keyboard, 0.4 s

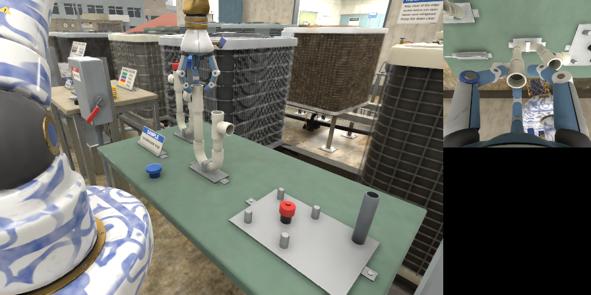R -68 146 719, -2 100 0, 21 1 -98, 41, tips 0 -28 145, 25 14 146, -25 15 146. Base. Camera 413, 0 43 90, 100 -1 0

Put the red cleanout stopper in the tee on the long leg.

> d10 r35 s11 z25 thumb 0 -5 1 index 3 2 0 middle -3 2 0
